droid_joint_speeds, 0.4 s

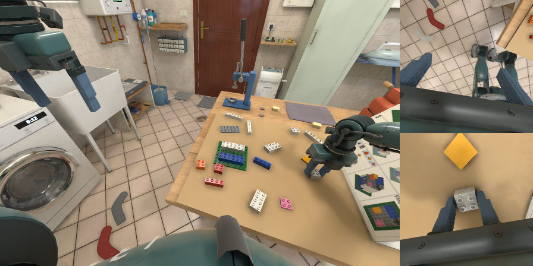R joints 100 57 -120 92 -86 68 32, 479 -346 32, 0 -1 -100, 1 -100 1, 36. L joints -6 121 32 113 128 -97 36, 333 328 336, 0 0 -100, 0 -100 0, 110. Torso joints 374. Base. Camera 112 14 489, 74 12 -66, 16 -99 0

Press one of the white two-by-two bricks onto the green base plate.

[0.02, -0.01, 0.01, 0.02, 0.01, 0.03, 0.03, 1.00, 0.00, 0.00, 0.00, 0.00, 0.00, 0.00, 0.00, 0.00, 0.000, 0.000, 0.000, 0.000]
